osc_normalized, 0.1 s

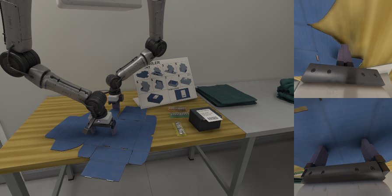R 59 -67 18, -14 12 -98, -65 -76 0, 94. L -113 67 25, -1 1 -100, -75 67 1, 0. Base. Camera 739 -236 480, -78 48 -40, 52 85 -1

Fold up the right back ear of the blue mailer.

[0.000, 0.000, 0.000, 0.000, 0.000, 0.000, -1.00, 0.045, -0.041, 0.067, 0.000, 0.000, 0.000, 1.00, 0.000, 0.000, 0.000]
